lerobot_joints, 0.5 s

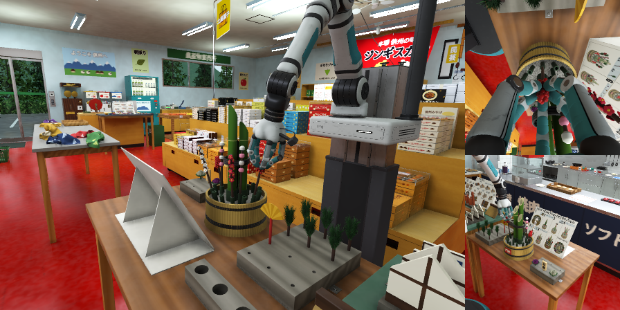R joints -7 26 117 -22 40 81, 529 -5 986, 2 -24 -97, 54 -81 21, 16, tips 0 -16 145, 16 -5 145, 10 13 146, -9 13 146, -15 -5 146. Torso joints 761. Base. Camera 1084 580 1190, -58 -78 -22, -80 59 2
{"j1.pos": -6.7, "j2.pos": 25.7, "j3.pos": 116.9, "j4.pos": -22.1, "j5.pos": 39.8, "j6.pos": 81.1, "grip.pos": 10, "thumb_x.pos": 0.0, "thumb_y.pos": -16.3, "thumb_z.pos": 145.3, "index_x.pos": 16.0, "index_y.pos": -5.3, "index_z.pos": 145.3, "middle_x.pos": 10.0, "middle_y.pos": 13.0, "middle_z.pos": 145.6, "ring_x.pos": -8.9, "ring_y.pos": 12.7, "ring_z.pos": 146.1, "little_x.pos": -14.7, "little_y.pos": -4.9, "little_z.pos": 145.5, "t1.pos": 760.8, "forward.pos": 0.0, "left.pos": 0.0, "turn_left.pos": 0.0}

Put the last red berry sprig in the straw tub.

{"j1.pos": -6.6, "j2.pos": 27.2, "j3.pos": 116.8, "j4.pos": -22.8, "j5.pos": 38.4, "j6.pos": 81.8, "grip.pos": 1, "thumb_x.pos": 0.0, "thumb_y.pos": -0.2, "thumb_z.pos": 135.4, "index_x.pos": -5.1, "index_y.pos": 1.7, "index_z.pos": 131.3, "middle_x.pos": -4.0, "middle_y.pos": -6.0, "middle_z.pos": 130.6, "ring_x.pos": 5.1, "ring_y.pos": -7.2, "ring_z.pos": 131.0, "little_x.pos": 6.4, "little_y.pos": 1.1, "little_z.pos": 131.5, "t1.pos": 760.8, "forward.pos": 0.0, "left.pos": -0.2, "turn_left.pos": 0.0}
